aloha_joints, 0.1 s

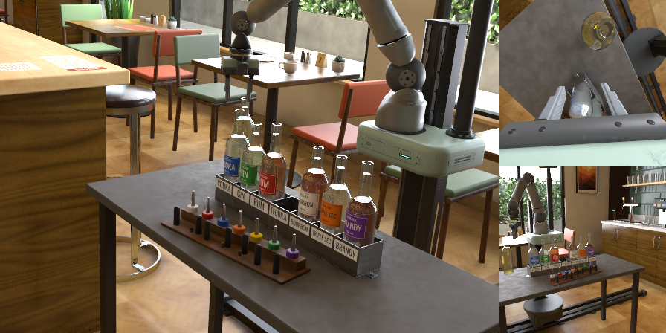R joints 45 26 4 105 -2 49 -103, 408 -333 293, 0 0 -100, -89 46 0, 54. Torso joints 588. Base. Camera 1641 1233 749, -60 -73 -32, -78 62 6
[0.789, 0.450, 0.067, 1.838, -0.040, 0.851, -1.792, 0.49, 0.588, 0.000, 0.000, 0.000]

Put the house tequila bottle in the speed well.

[0.798, 0.437, 0.027, 1.842, -0.016, 0.868, -1.695, 0.49, 0.588, 0.000, 0.000, 0.000]
